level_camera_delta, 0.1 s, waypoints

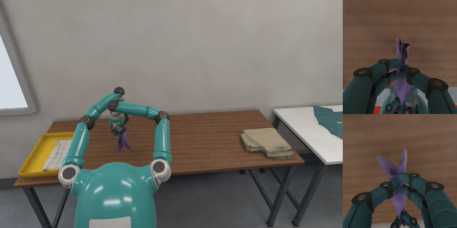R -346 876 1194, 0 99 17, -100 0 0, 0, tips 0 -8 145, 12 4 146, -12 3 147. L -348 876 1304, 0 99 -17, 100 0 1, 0, tips 0 8 145, 12 -6 146, -12 -5 147. Base. Camera 1877, 0 52 85, 100 0 0

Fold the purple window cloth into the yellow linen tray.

R500500500500502500501t500526485i500482490m500478487 L500500500500502500500t500474484i500518491m500522488 B500500500
